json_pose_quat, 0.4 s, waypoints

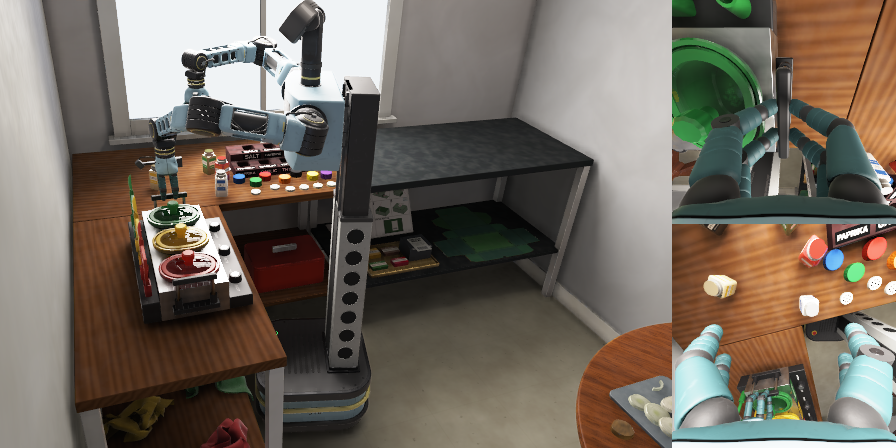R 416 -281 276, 0 0 -100, -100 0 0, 112, tips 18 -71 128, 19 70 128, -19 71 128, -19 -71 128. L 490 7 142, -1 3 -100, 25 -97 -3, 6, tips 19 11 130, 19 -12 131, -19 -11 131, -19 11 130. Base. Camera 198 1721 1013, -13 -86 -49, -99 11 6
{"right": {"position": [0.416, -0.281, 0.276], "rotation": [0.001, 0.708, -0.707, 0.000], "gripper": 0.112, "thumb": [0.018, -0.071, 0.128], "index": [0.019, 0.070, 0.128], "middle": [-0.019, 0.071, 0.128], "ring": [-0.019, -0.071, 0.128]}, "left": {"position": [0.490, 0.007, 0.142], "rotation": [0.014, -0.992, -0.128, 0.004], "gripper": 0.006, "thumb": [0.019, 0.011, 0.130], "index": [0.019, -0.012, 0.131], "middle": [-0.019, -0.011, 0.131], "ring": [-0.019, 0.011, 0.130]}, "base": [0.000, 0.000, 0.000]}

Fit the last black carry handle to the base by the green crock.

{"right": {"position": [0.419, -0.281, 0.275], "rotation": [0.002, 0.708, -0.707, -0.001], "index": [0.019, 0.071, 0.128]}, "left": {"position": [0.489, 0.008, 0.139], "rotation": [0.016, -0.992, -0.128, 0.008], "gripper": 0.000, "thumb": [0.019, -0.025, 0.103], "index": [0.019, 0.036, 0.083], "middle": [-0.019, 0.036, 0.085], "ring": [-0.019, -0.035, 0.085]}}
